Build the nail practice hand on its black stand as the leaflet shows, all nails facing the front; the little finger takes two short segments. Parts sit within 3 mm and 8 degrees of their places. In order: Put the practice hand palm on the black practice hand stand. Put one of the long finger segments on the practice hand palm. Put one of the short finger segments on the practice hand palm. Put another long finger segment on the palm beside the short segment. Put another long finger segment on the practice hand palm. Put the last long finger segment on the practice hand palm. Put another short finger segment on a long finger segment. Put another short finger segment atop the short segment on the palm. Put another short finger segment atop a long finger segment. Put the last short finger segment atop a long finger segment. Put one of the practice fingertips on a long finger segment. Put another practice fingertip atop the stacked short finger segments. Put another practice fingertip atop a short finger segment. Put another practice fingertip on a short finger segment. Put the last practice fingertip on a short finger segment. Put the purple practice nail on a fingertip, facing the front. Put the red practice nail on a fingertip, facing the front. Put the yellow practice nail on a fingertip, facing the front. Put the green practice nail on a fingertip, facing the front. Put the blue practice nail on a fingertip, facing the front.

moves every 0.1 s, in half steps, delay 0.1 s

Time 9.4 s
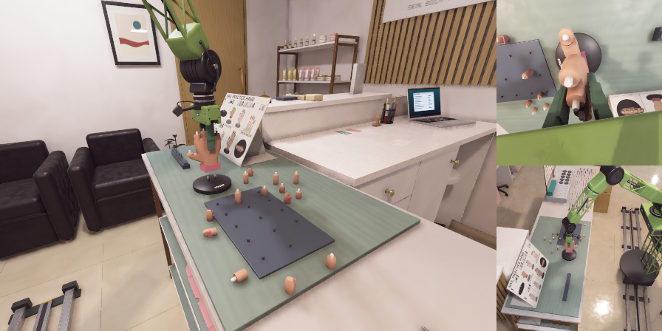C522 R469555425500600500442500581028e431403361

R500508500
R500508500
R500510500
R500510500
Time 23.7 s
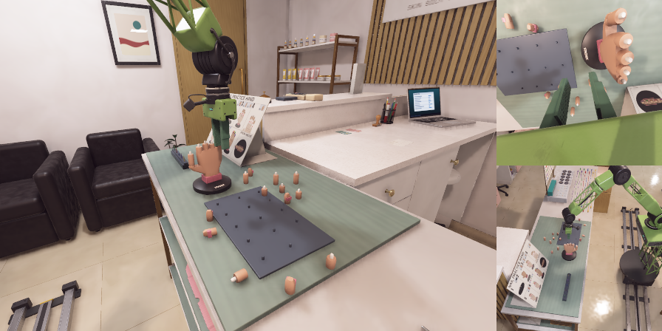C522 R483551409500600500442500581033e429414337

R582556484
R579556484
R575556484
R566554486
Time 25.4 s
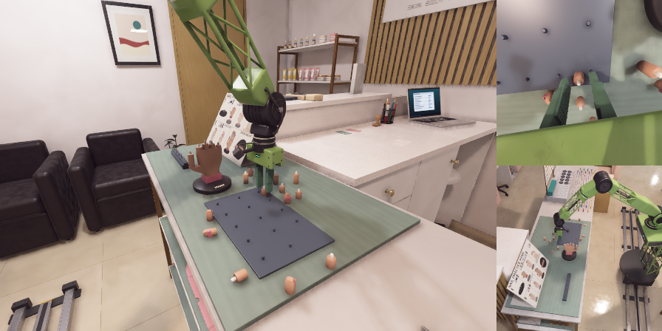C522 R512584404500600500442500581033e455440343

R500508500
hold
hold
R500500500500500500467
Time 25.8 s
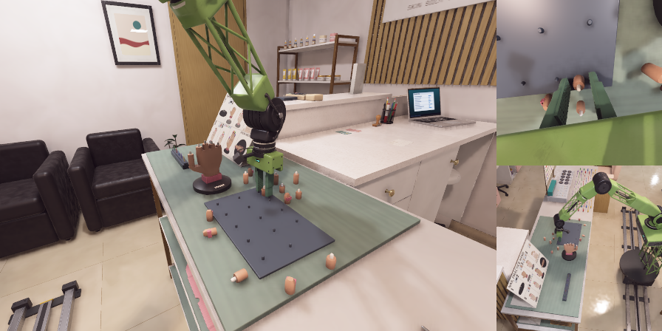C522 R512585404500600500442500581033e456441343

hold
hold
hold
hold
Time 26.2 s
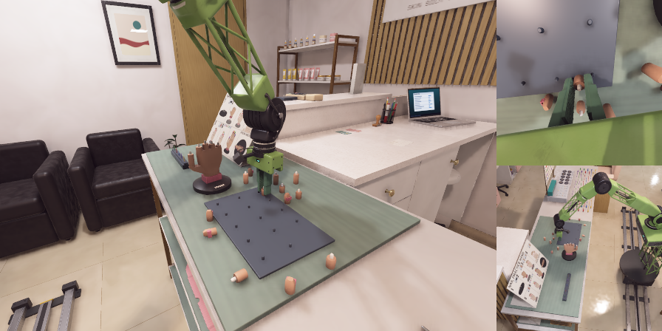C522 R512585404500600500442500581017e456441343

hold
hold
hold
R500480500
R497456502
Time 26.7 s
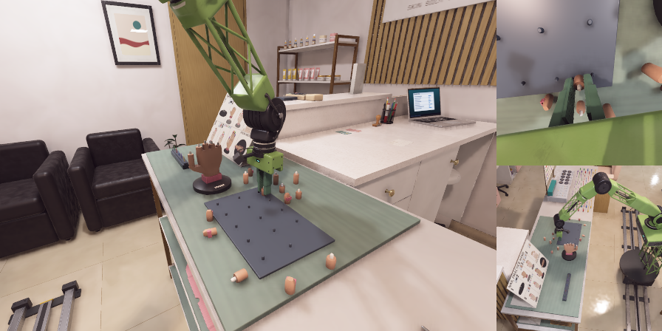C522 R512584404500600500442500581017e455440343

R482436513
R464430525
R451430534
R444430539
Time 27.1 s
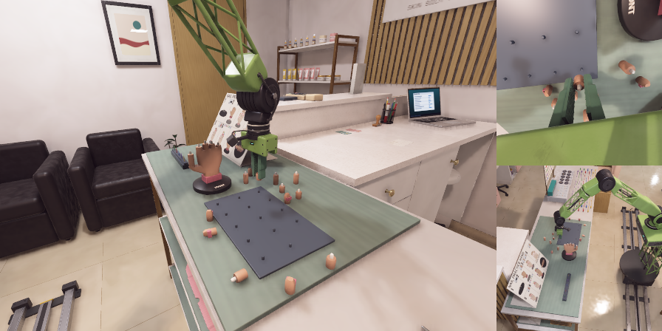C522 R506569409500600500442500581017e447431342

R439436542
R438436544
R438438544
R438440544
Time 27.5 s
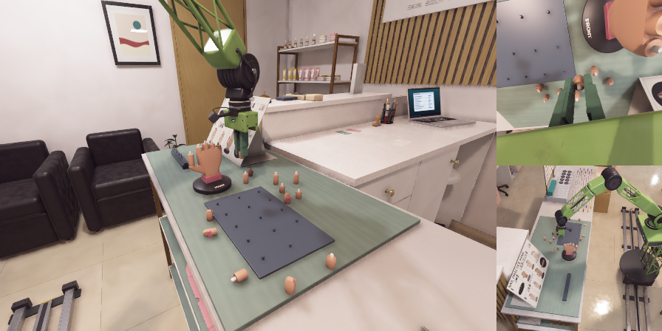C522 R494557417500600500442500581017e439426343

R441444541
R444450539
R451460534
R457474530
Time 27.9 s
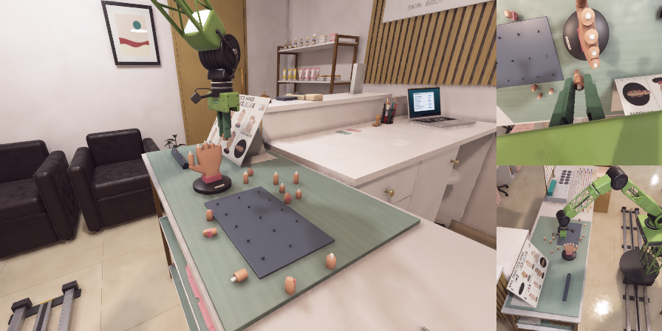C522 R480544426500600500442500581017e427419345

R472492520
R484504511
R493506507
hold
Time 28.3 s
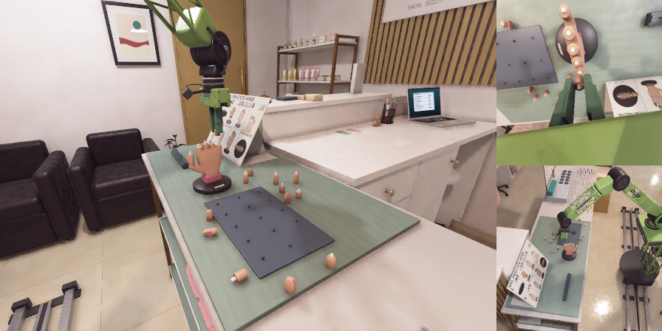C522 R476544430500600500442500581017e424419346

hold
hold
R502502499
R499506498
R500510500
